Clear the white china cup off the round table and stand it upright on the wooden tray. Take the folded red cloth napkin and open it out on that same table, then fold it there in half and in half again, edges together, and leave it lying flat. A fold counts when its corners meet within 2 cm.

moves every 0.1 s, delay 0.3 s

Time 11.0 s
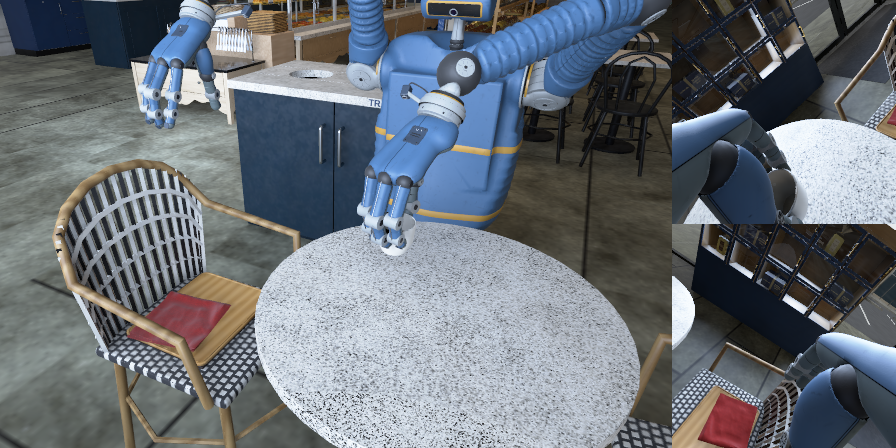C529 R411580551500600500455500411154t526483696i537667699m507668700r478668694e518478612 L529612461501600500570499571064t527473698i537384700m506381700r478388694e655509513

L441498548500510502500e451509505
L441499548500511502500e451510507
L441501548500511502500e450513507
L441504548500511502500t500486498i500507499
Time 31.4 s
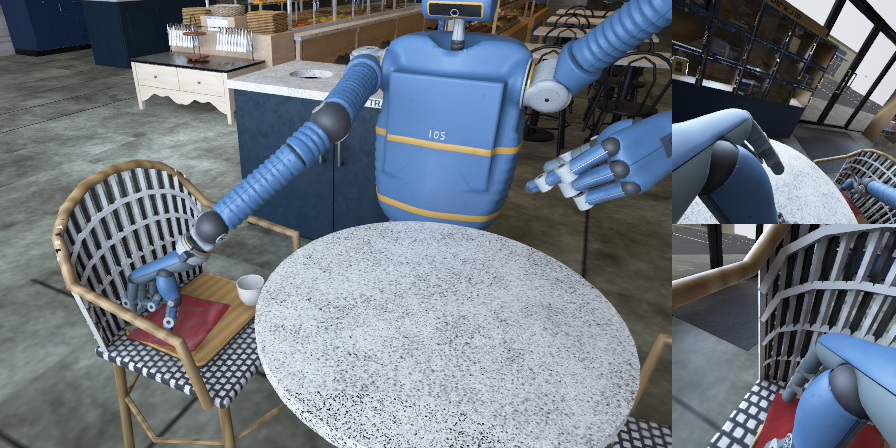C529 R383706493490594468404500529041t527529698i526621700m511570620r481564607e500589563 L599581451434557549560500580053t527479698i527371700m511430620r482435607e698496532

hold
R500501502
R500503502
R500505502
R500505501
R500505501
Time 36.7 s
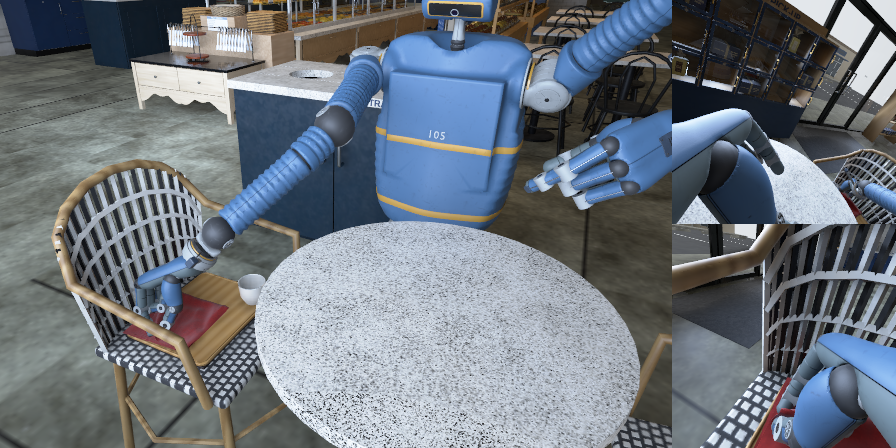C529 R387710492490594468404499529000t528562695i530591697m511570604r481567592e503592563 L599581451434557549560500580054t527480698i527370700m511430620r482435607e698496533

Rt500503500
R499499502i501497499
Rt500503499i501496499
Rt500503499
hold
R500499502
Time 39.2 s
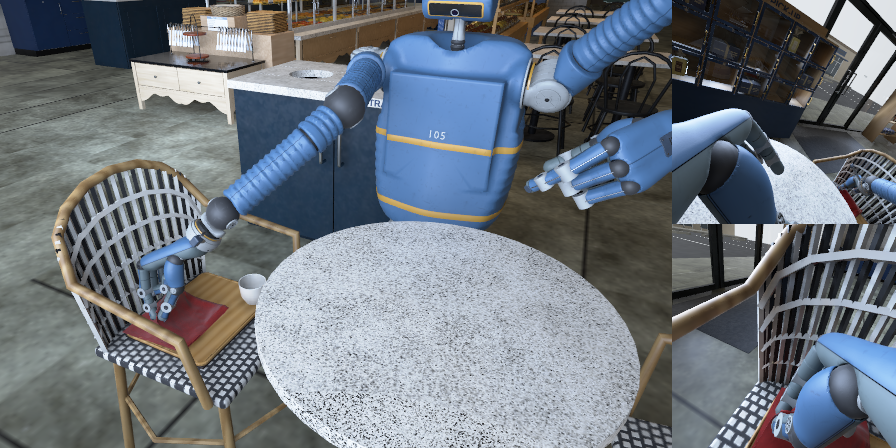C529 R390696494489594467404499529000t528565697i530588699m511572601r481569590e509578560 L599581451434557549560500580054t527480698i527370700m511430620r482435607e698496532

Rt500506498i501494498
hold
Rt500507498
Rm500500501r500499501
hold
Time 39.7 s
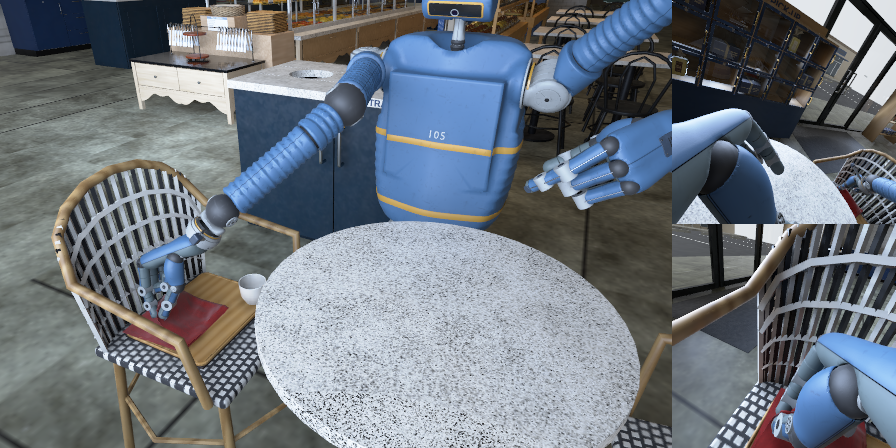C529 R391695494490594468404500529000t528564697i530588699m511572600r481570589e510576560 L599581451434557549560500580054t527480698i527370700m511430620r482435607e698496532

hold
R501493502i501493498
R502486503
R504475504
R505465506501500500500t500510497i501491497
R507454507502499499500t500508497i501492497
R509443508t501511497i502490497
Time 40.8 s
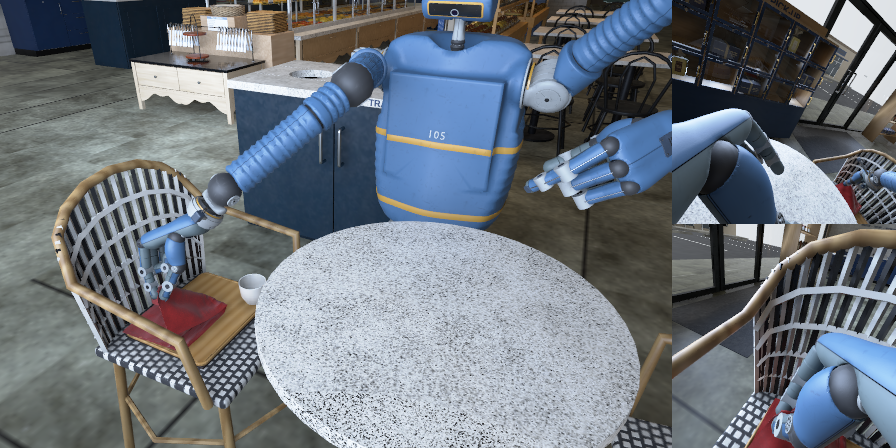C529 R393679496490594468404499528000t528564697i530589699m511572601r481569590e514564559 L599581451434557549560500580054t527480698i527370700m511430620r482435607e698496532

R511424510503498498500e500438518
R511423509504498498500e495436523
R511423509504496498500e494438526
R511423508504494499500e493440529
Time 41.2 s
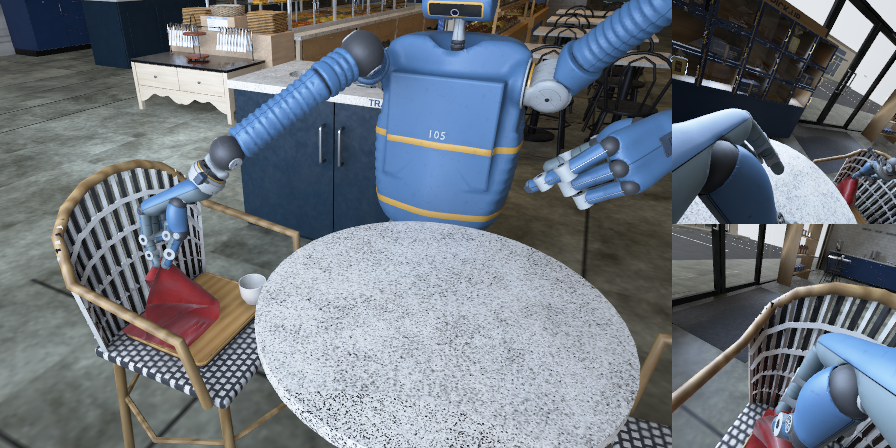C529 R397656498491595470404499527000t528565697i530588699m511572601r481569590e520545562 L599581451434557549560500580054t527480698i527370700m511430620r482435607e698496532

R511423507504491500500e493442531
R510423506504488501500
R509422506504487501500
R509422506504486501500
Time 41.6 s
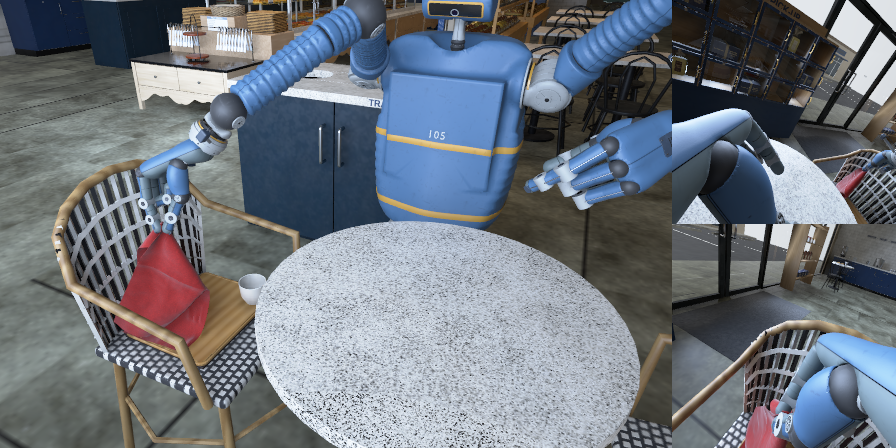C529 R401633501492596474403498523000t528565697i530588699m511572601r481569590e521524570 L599581451434557549560500580054t527480698i527370700m511430620r482435607e698496532

R509423507505486501500
R509423506504486501500
R510423505504486501500
R511422505504486501500
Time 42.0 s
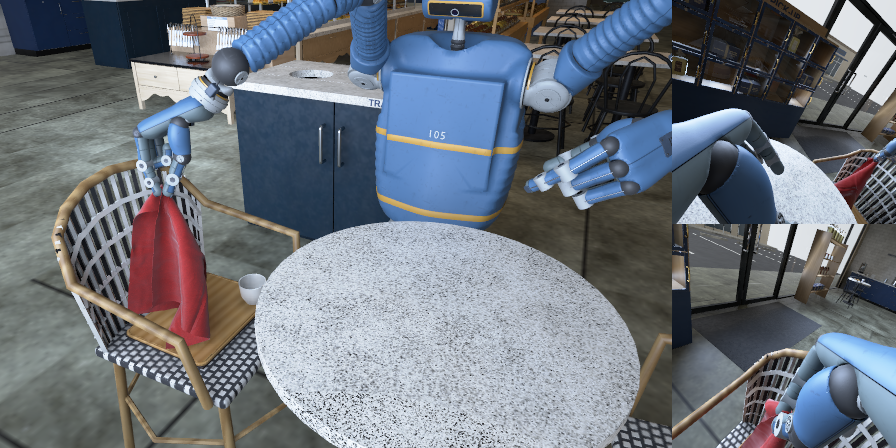C529 R404609503493597477401495509000t527565697i530588699m511572601r481569590e522506580 L599581451434557549560500580054t527480698i527370700m511430620r482435607e698496532

R515423504504486502500
R518424503504486502500
R523426501504485502500
R526427500503484503500
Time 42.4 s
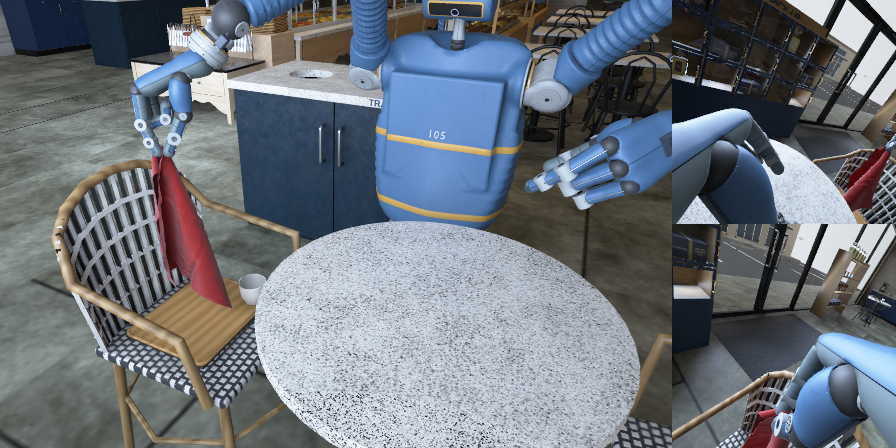C529 R408585504494598481400493494000t527565697i530588699m511572601r481569590e522493592 L599581451434557549560500580054t527480698i527370700m511430620r482435607e698496532

R531429498503482503500
R535432497502481504500
R540434495501480504500
R544437494501480505500
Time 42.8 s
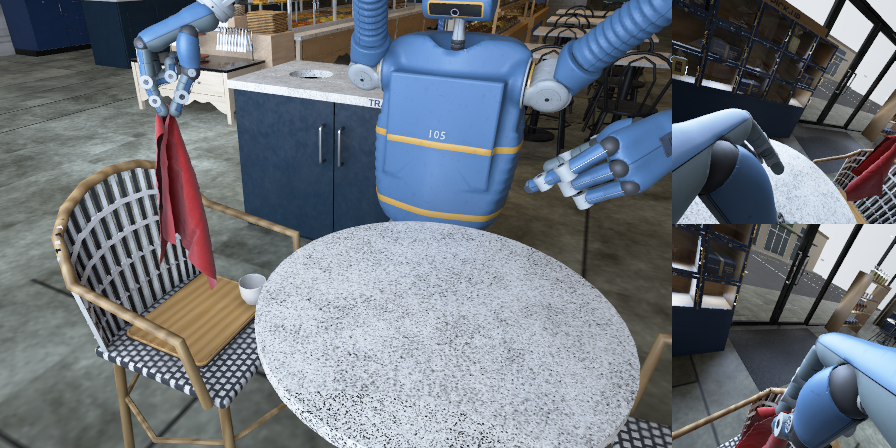C529 R415563504493599484403490477000t527565697i530588699m511572601r481569590e524483604 L599581451434557549560500580054t527480698i527370700m511430620r482435607e698496532

R548441492501480505500
R551444491501480505500
R554448488501479505500
R557452487500479504500
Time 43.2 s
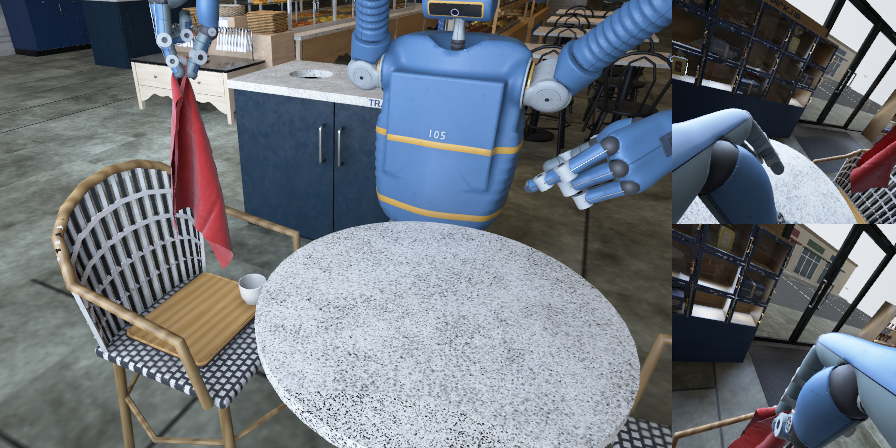C529 R427542502491598485411485457000t527564697i530588699m511572601r481569590e528475616 L599581451434557549560500580054t527480698i527370700m511430620r482435607e698496532

R561459485500479504500
R564465484500480503500
R567471482500480502500
R568477480499481501500
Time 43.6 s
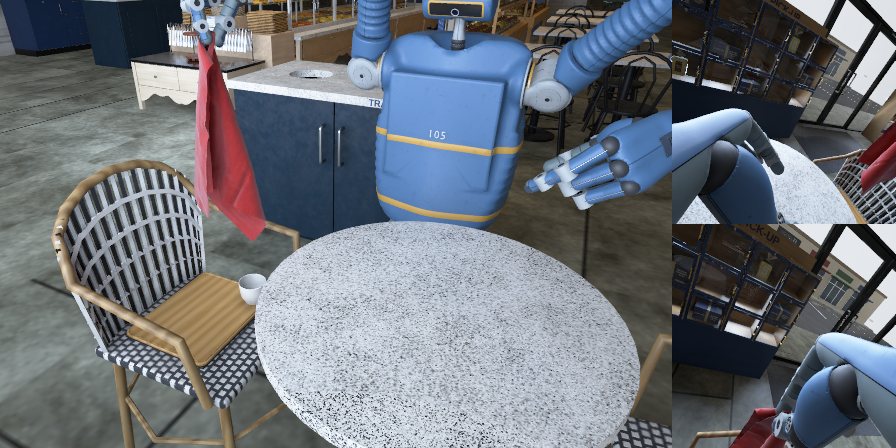C529 R444526498488598484424480438000t527564697i530588699m511572601r481569590e531471625 L599581451434557549560500580054t527480698i527370700m511430620r482435607e698496532

R570484479499482500500
R570491478499482499500
R571495477499482499500e496501496
R571499476499483499500e495502493
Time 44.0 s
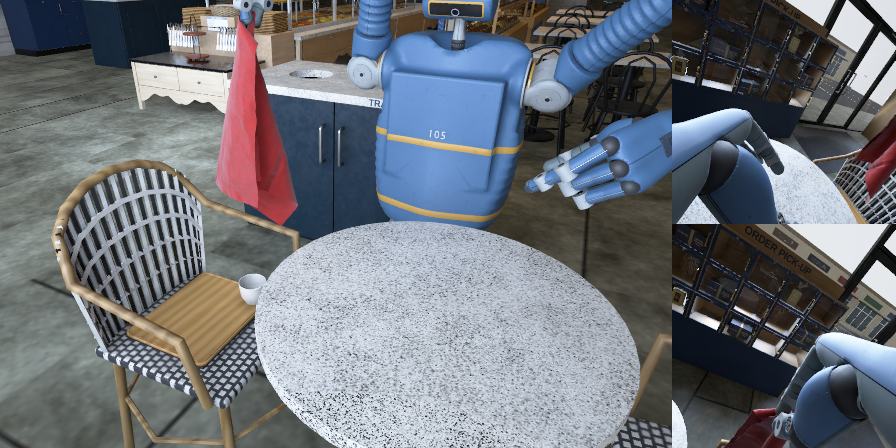C529 R465518491487597482439478424000t527564697i530588699m511572601r481569590e534468631 L599581451434557549560500580054t527480698i527370700m511430620r482435607e698496532

R570500476499483499500e496503490
R570500476499483499500e497505486
R570500476499483500500e497506483
R570500476499483500500e497508481
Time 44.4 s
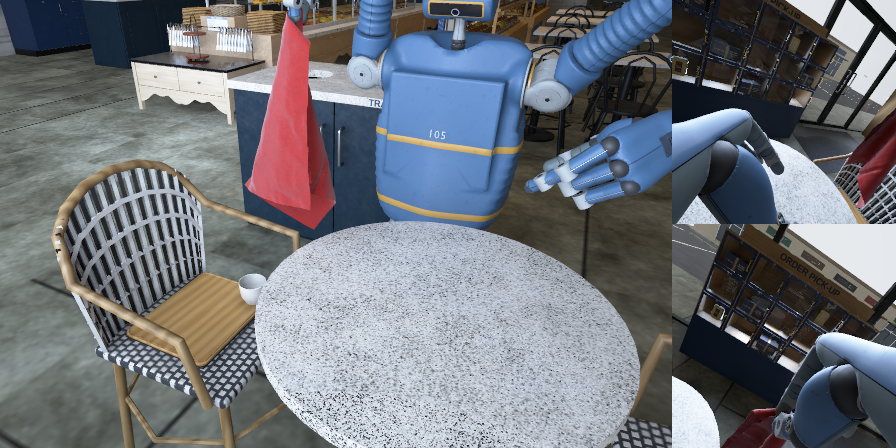C529 R488516483490597479454477414000t527565697i530588699m511572601r481569590e536468633 L599581451434557549560500580054t527480698i527370700m511430620r482435607e697496532

R568501477499484500500
R564500478499485499500
R556500481499486499500
R548500484499488499500
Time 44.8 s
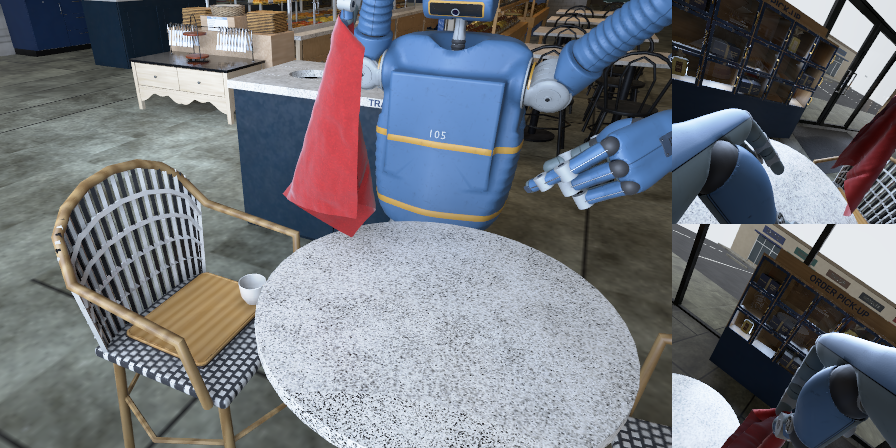C529 R510517475492597478471477407000t526565697i530588699m511572601r481569590e537469630 L599581451434557549560500580054t527480698i527370700m511430620r482435607e697496532

R536500489499491499500
R526500493499493498500
R515500496
hold
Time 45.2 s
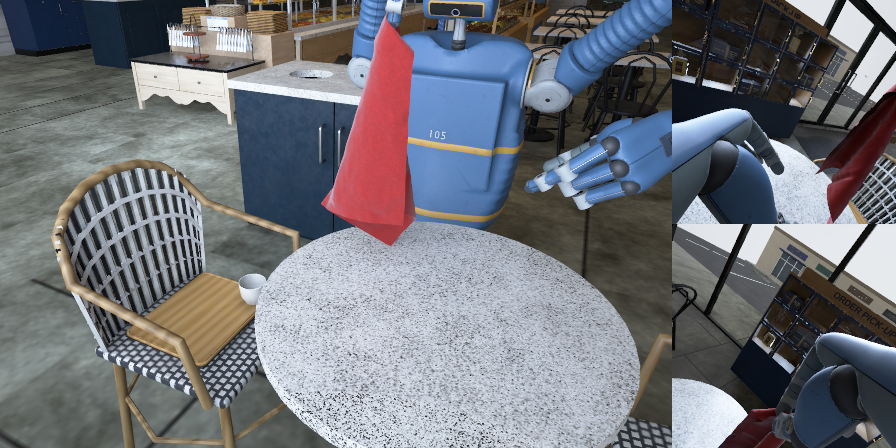C529 R528517469495597477485476404000t526565697i530588699m511572601r481569590e537471626 L599581451434557549560500580054t527480698i527370700m511430620r482435607e697496532

hold
Rt502515495i502486495m500500499r500500499
Rt501508498i501492498r500501499
Ri501493498
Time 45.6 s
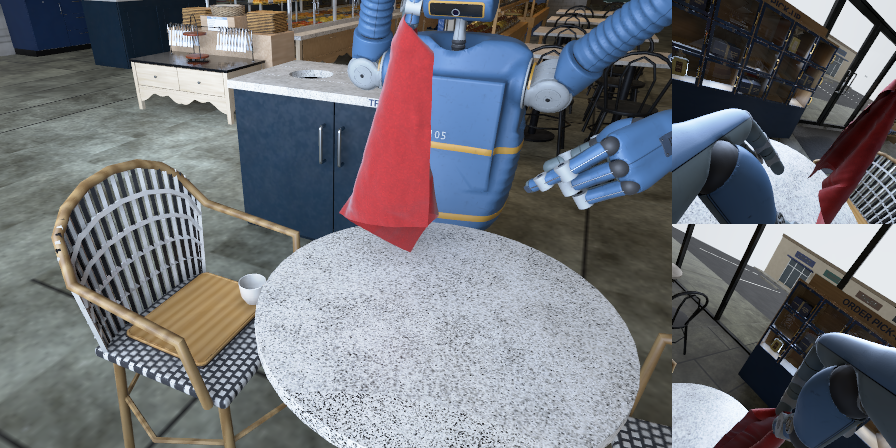C529 R533517467497597476489476404000t526565697i530588699m511572601r481569590e537471624 L599581451434557549560500580054t527480698i527370700m511430620r482435607e697496532

R500498502
Ri501492497m500500501r500500501
hold
hold
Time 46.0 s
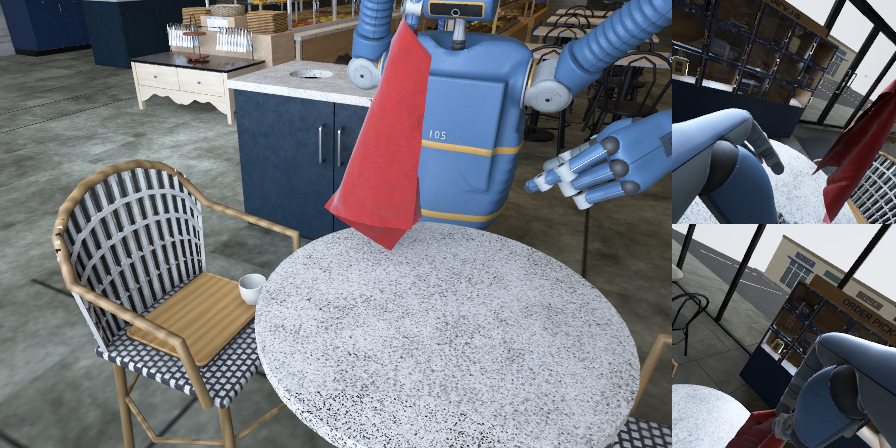C529 R533517467497597476489476404000t526564697i530588699m511572600r481570589e536471624 L599581451434557549560500580054t527480698i527370700m511430620r482435607e697496532

hold
hold
hold
hold
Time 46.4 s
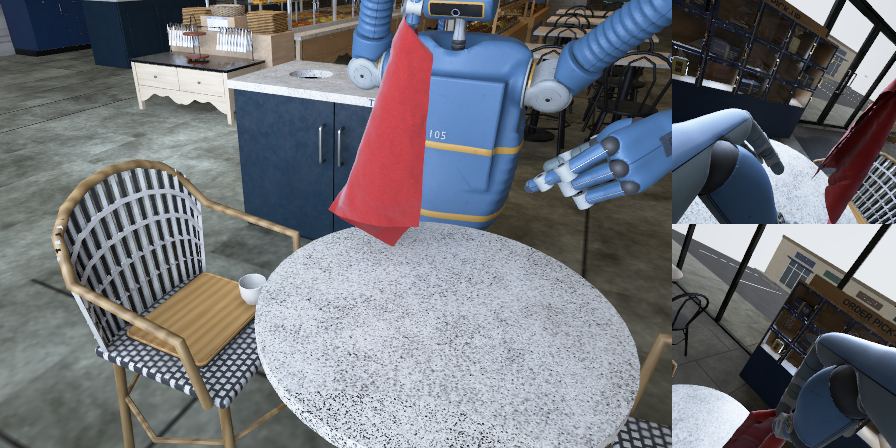C529 R533517467497597476489476404000t526564697i530589699m511572601r481570590e536471624 L599581451434557549560500580054t527480698i527370700m511430620r482435607e697496532

hold
hold
hold
hold
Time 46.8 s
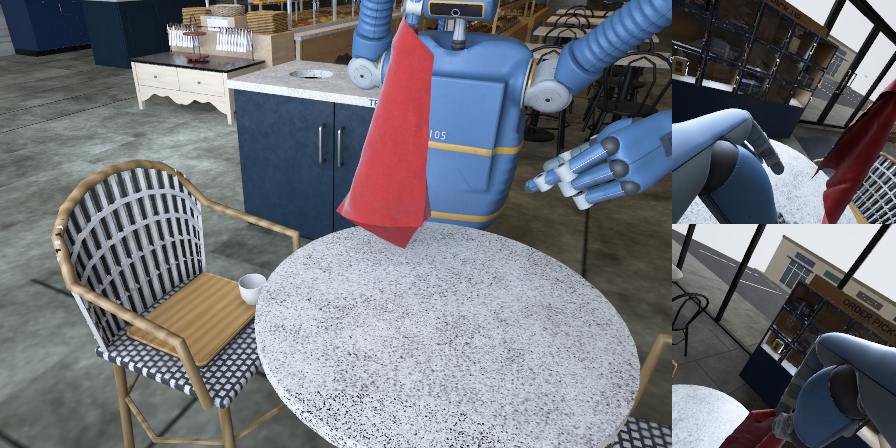C529 R533517467497597476489476404000t526564697i530589699m511572601r481570590e536471624 L599581451434557549560500580054t527480698i527370700m511430620r482435607e697496532

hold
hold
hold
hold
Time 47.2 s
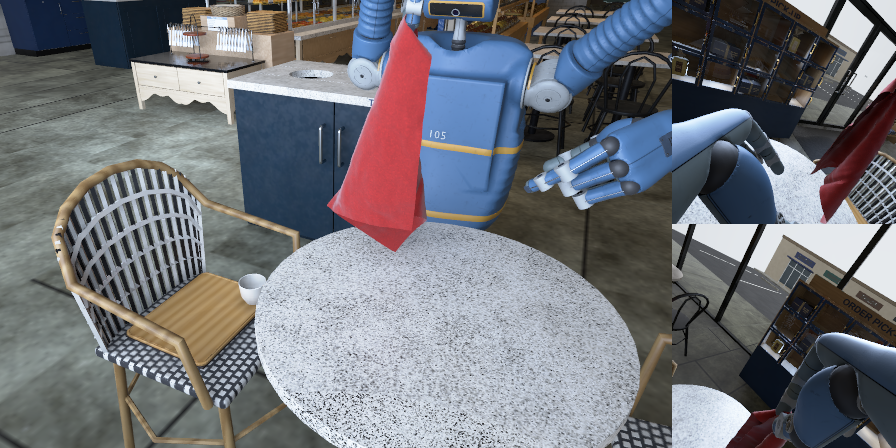C529 R533517467497597476489476404000t526564697i530589699m511572601r481570590e536471624 L599581451434557549560500580054t527480698i527370700m511430620r482435607e697496532

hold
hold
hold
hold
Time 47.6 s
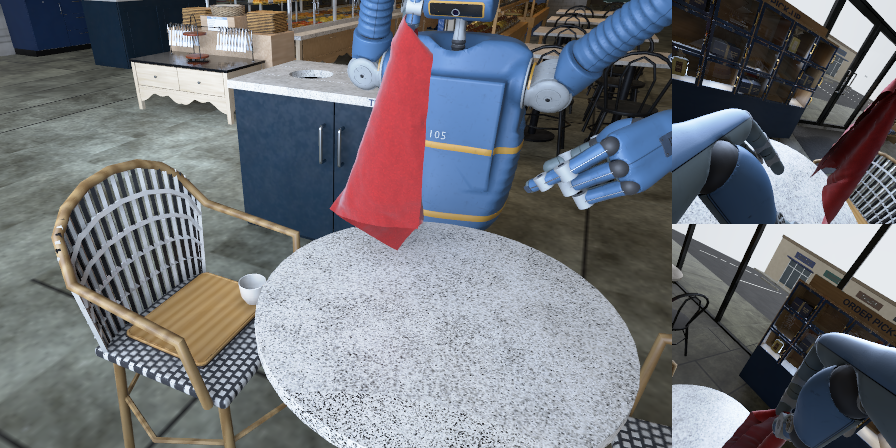C529 R533517467497597476489476404000t526564697i530589699m511572601r481570590e536471624 L599581451434557549560500580054t527480698i527370700m511430620r482435607e697496532

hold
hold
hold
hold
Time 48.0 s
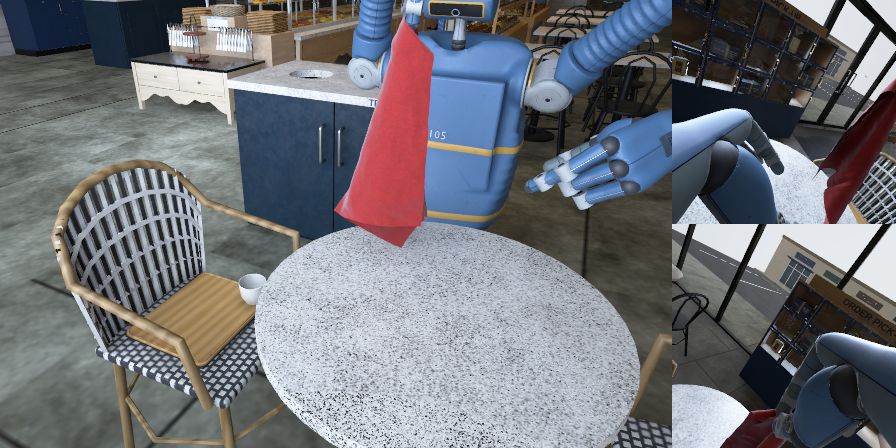C529 R533517467497597476489476404000t526564697i530589699m511572601r481570590e536471624 L599581451434557549560500580054t527480698i527370700m511430620r482435607e697496532

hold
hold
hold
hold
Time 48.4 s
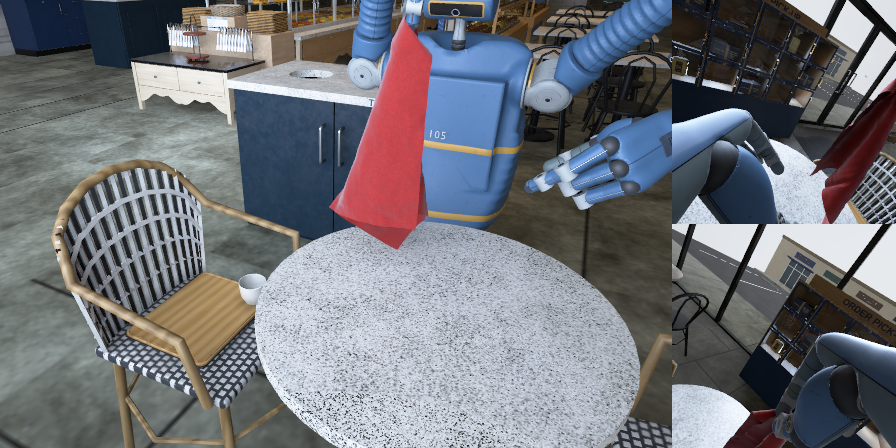C529 R533517467497597476489476404000t526564697i530589699m511572601r481570590e536471624 L599581451434557549560500580054t527480698i527370700m511430620r482435607e697496532

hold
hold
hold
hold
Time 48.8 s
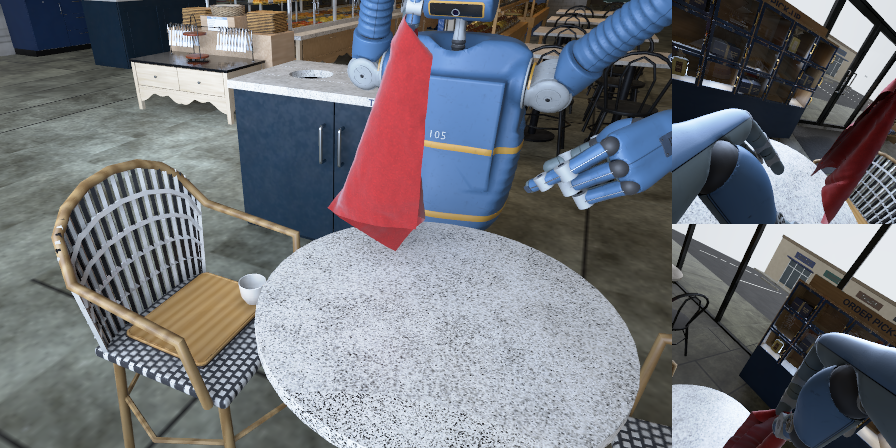C529 R533517467497597476489476404000t526564697i530589699m511572601r481570590e536471624 L599581451434557549560500580054t527480698i527370700m511430620r482435607e697496532

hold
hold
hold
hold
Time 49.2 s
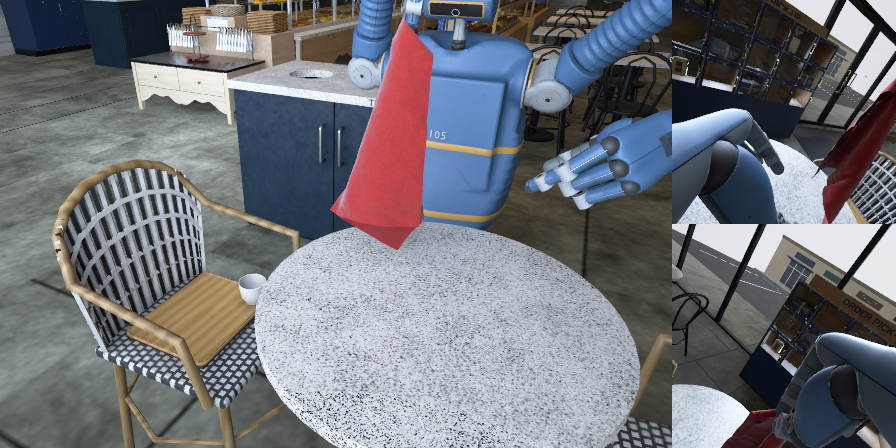C529 R533517467497597476489476404000t526564697i530589699m511572601r481570590e536471624 L599581451434557549560500580054t527480698i527370700m511430620r482435607e697496532

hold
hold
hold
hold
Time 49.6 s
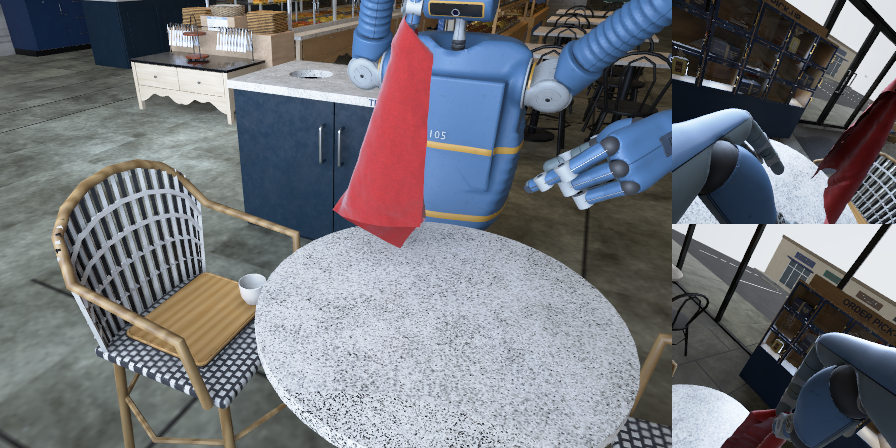C529 R533517467497597476489476404000t526564697i530589699m511572601r481570590e536471624 L599581451434557549560500580054t527480698i527370700m511430620r482435607e697496532

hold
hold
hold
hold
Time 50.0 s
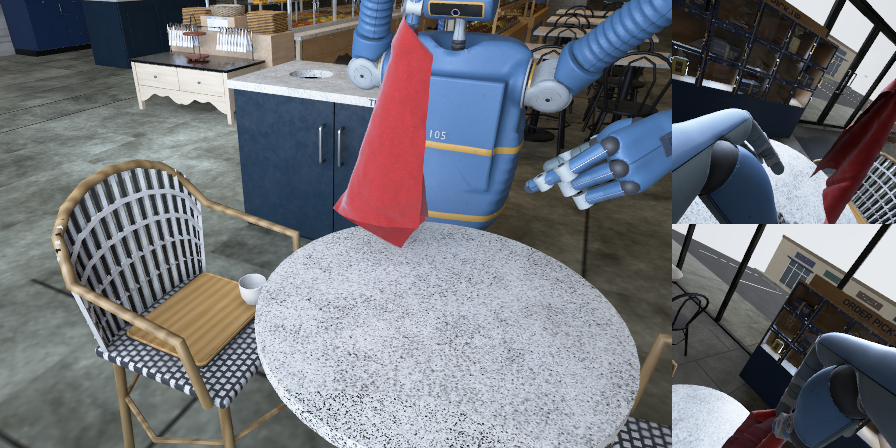C529 R533517467497597476489476404000t526564697i530589699m511572601r481570590e536471624 L599581451434557549560500580054t527480698i527370700m511430620r482435607e697496532

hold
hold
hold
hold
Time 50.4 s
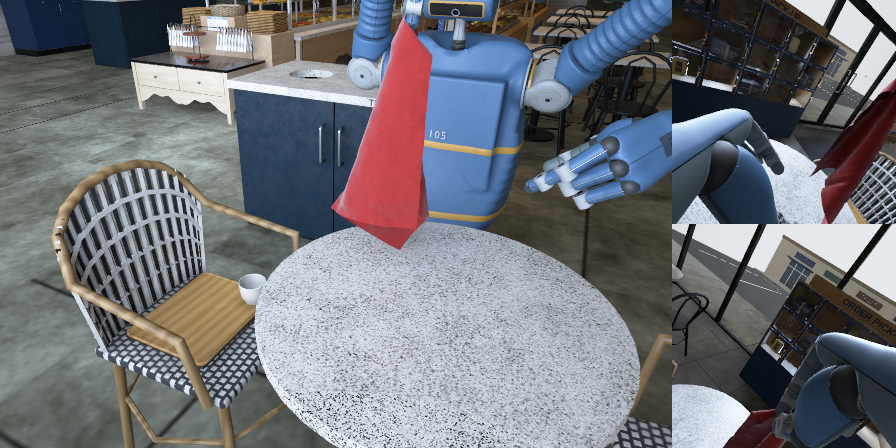C529 R533517467497597476489476404000t526564697i530589699m511572601r481570590e536471624 L599581451434557549560500580054t527480698i527370700m511430620r482435607e697496532

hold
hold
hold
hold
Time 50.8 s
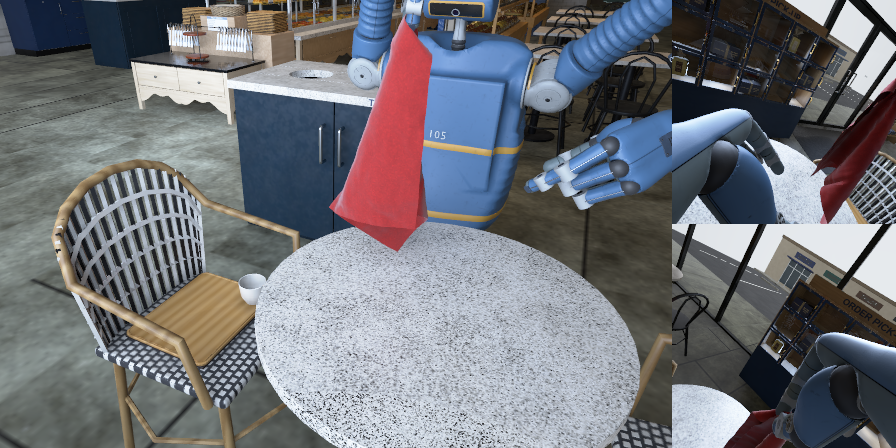C529 R533517467497597476489476404000t526564697i530589699m511572601r481570590e536471624 L599581451434557549560500580054t527480698i527370700m511430620r482435607e697496532

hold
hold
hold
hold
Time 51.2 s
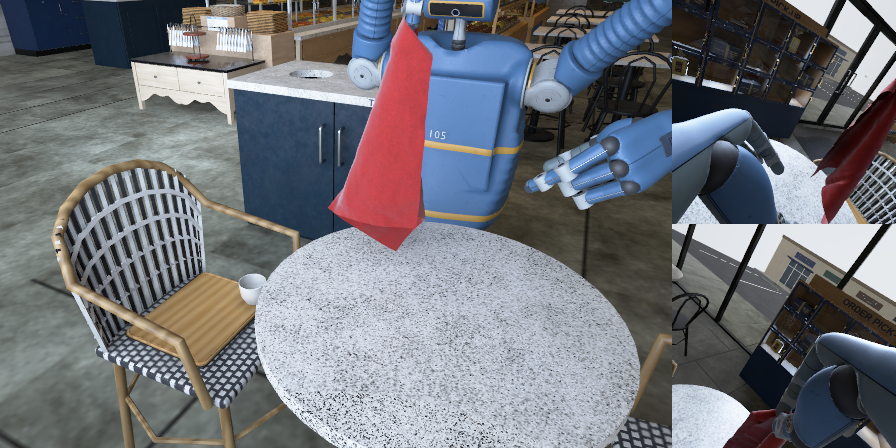C529 R533517467497597476489476404000t526564697i530589699m511572601r481570590e536471624 L599581451434557549560500580054t527480698i527370700m511430620r482435607e697496532

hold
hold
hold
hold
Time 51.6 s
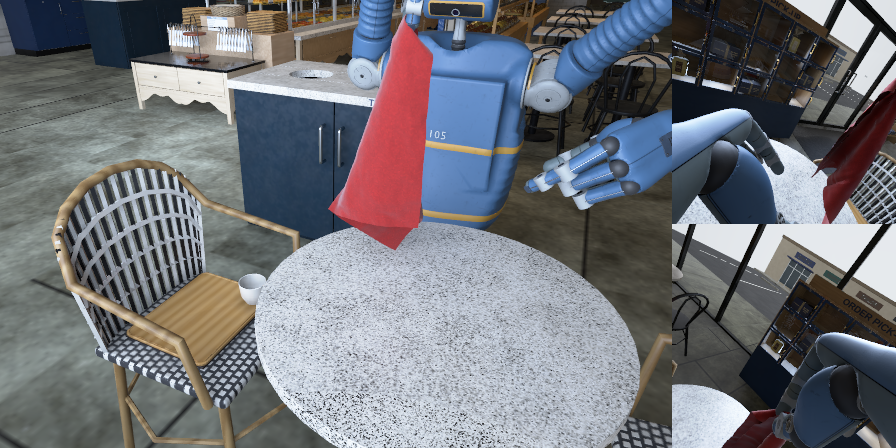C529 R533517467497597476489476404000t526564697i530589699m511572601r481570590e536471624 L599581451434557549560500580054t527480698i527370700m511430620r482435607e697496532

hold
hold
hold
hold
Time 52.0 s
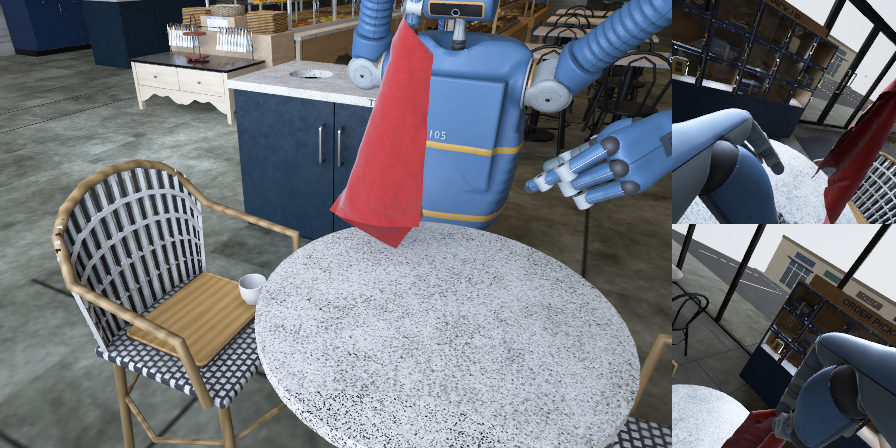C529 R533517467497597476489476404000t526564697i530589699m511572601r481570590e536471624 L599581451434557549560500580054t527480698i527370700m511430620r482435607e697496532

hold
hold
L492500500500498500500
L482501497500494501500
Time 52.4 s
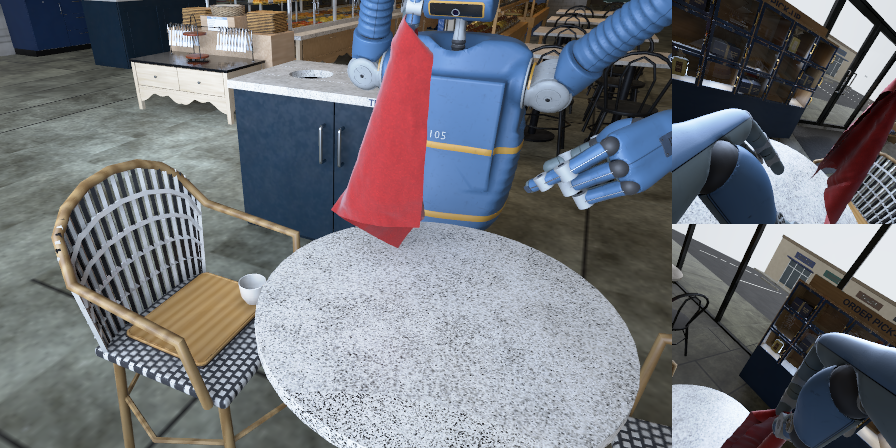C529 R533517467497597476489476404000t526564697i530589699m511572601r481570590e536471624 L599581451434557549560500580054t527480698i527370700m511430620r482435607e697496532

L466504494500489501500
L452506491500484502500
L440507489500481502500
L435508488501478502500
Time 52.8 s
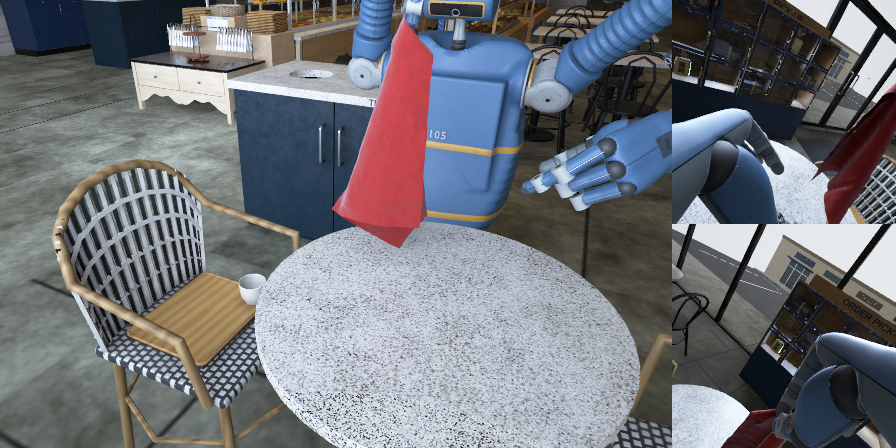C529 R533517467497597476489476404000t526564697i530589699m511572601r481570590e536471624 L596582450432557547557500582054t527480698i527370700m511430620r482435607e697496532

L438509490501478502500e498514484
L443509493500479502500e510526479
L451511496500482502500e521540473
L459511500e525549469
